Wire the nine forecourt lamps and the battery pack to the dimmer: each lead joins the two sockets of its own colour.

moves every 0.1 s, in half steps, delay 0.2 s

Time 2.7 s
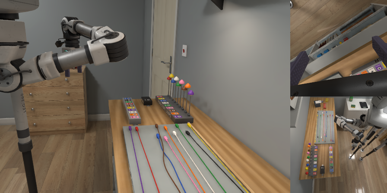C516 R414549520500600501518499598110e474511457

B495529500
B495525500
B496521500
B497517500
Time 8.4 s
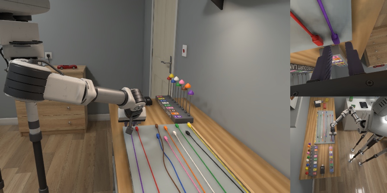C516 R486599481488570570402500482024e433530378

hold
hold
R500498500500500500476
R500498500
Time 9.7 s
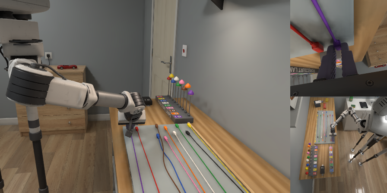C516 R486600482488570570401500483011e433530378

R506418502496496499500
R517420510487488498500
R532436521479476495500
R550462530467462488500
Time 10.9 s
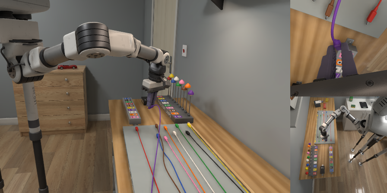C516 R512580498492599507436500423011e468505422

R574502542478446449500e518510543
R572504543484446448500e511508528
R571502542489446447500e504498518
R569502541495446446500
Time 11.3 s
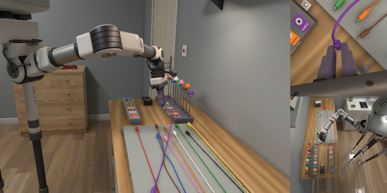C516 R527580507528596492470501405011e472506433

R566504539498448449500
R553514532502456457500
R539526524504466468500
R522542514504480481500
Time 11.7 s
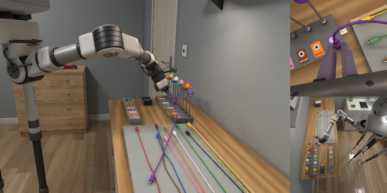C516 R541580516562579505507500400011e472507433

R508556506502490491500
R502550501
R500536500
R498518499
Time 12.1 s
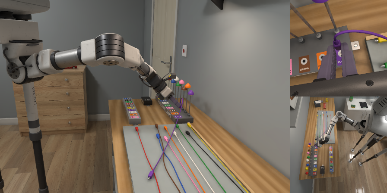C516 R545589519569570514520500402011e474515432

hold
hold
hold
hold
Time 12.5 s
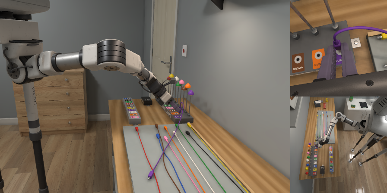C516 R545592519569570515520500402011e474517432

hold
R500508500
R499514502502500501500
R499518502
R499518502e502504504
R500518500
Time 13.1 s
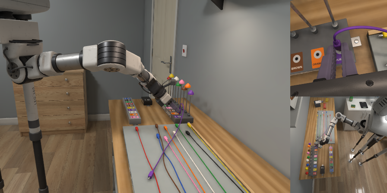C516 R545594519569571515520501402011e475519432

R500516500
R500518500499500502500
R500520500499500504500
R500524500
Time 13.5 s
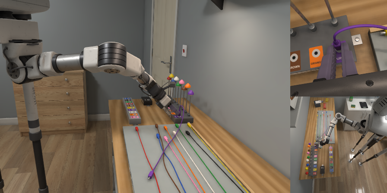C516 R545597519570570515520501402011e475519433

R498526499498500506500
R498526499498500506500
R498528499
hold
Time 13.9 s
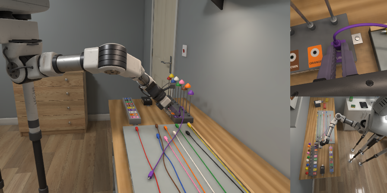C516 R545598519569571515520501402011e475520433

R498524499
R500514500499500504500
R500504500499500502500
R500502500
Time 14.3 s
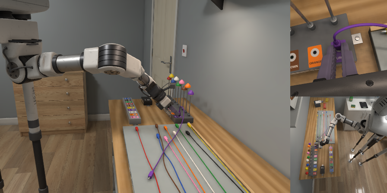C516 R545598519569571515520501402011e475520433

hold
R500502500500500500500
hold
hold
R500502500500500500513
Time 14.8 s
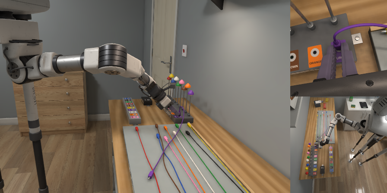C516 R545598519569570515520501402011e475520433

hold
hold
hold
R500496500
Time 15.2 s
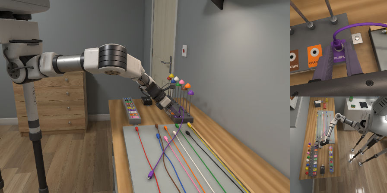C516 R545598519569570515520501402024e475521433

R498484499
R497468498
R489438494500498503500e487452488
R482412487499496504500e477430478
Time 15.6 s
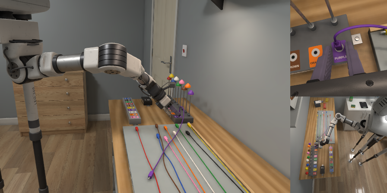C516 R545595519569570515520501402024e475519432

R474402461498492513500e466442445
R469408435494486525500e458472415
R465432399488478536500e450492399
R463458378484470545500e447494406
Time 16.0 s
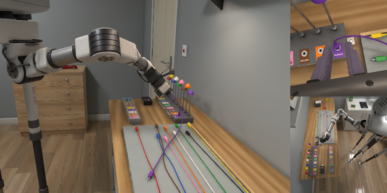C516 R540576511562577517526501403024e468507421

R463482368480466550500e455500427
R464494367479466549500
R462502366476466549500
R464502364473466547500
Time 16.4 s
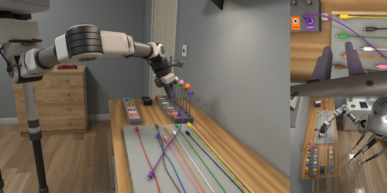C516 R532570485530594515547500412024e458507405

R464502364470466545500
R464502364466466542500
R465502362462466542500
R465500362460466538500
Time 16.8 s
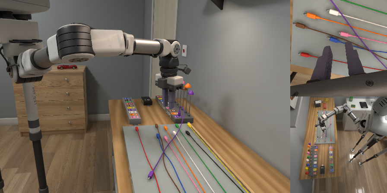C516 R524570456497600498567500426024e455506402

R465500362457466535500
R465502362456466532500
R466510363454466528500
R467524369454468526500
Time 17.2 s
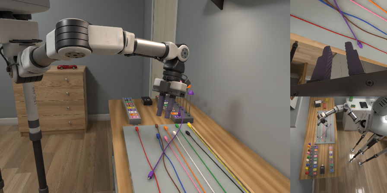C516 R517570428478591466584500445024e454503402

R473550391460472520500
R479572417469478515500
R487584451480488507500
R494580478490494503500e518534503
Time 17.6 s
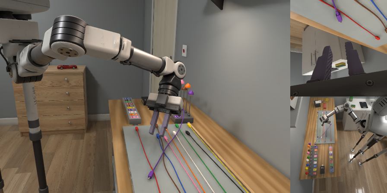C516 R511580405475574438593500463024e452504400

R499562494e515524506
R501538498
R500518500
hold
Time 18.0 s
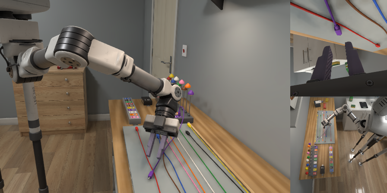C516 R511593402476571434594500465024e455510400

hold
hold
R497506488500498500500
R494516478
R491528471500496500500
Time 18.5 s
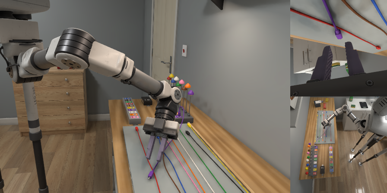C516 R510594402476571434594500466024e455510400

R493534472
R496530482
R499520492500498500500
R500510500
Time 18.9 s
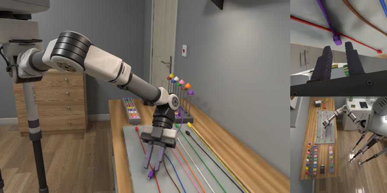C516 R509600396477571434595500467024e454513397

hold
hold
R500500500500500500476
hold
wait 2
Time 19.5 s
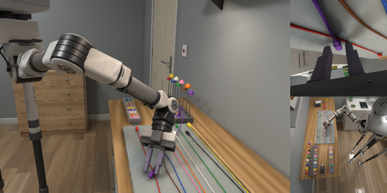C516 R509601396478571434595500468024e454514397

hold
hold
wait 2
R500486500
R500468500
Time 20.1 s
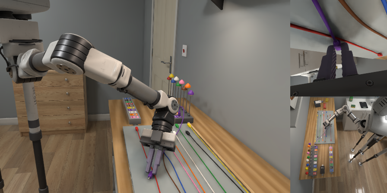C516 R509601396478571434595500468011e454514397

R500440503
R498414509503504500500
R495398534510508497500
R489396562518514493500
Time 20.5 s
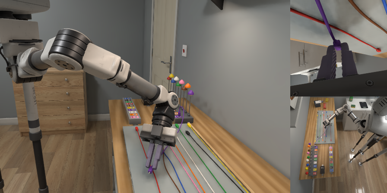C516 R509592397478572434595500468011e451506397

R484414593526520489500
R479442616533526485500
R477470629537528483500
R478490635537528480500e495518484
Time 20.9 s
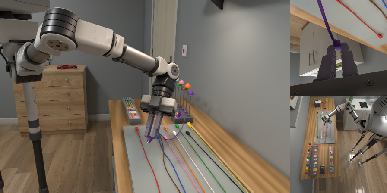C516 R506573412477582448591499458011e446496398

R478502638537528477500e498538476
R478504635535530476500
R478504635533530475500e503542482
R478502638533530472500e508544486
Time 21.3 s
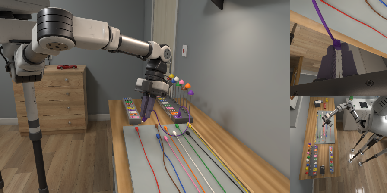C516 R501570440483595475580499441011e445500394

R478504638533528469500e509532494
R478502638531528468500
R477502639529528467500
R478500638528530466500
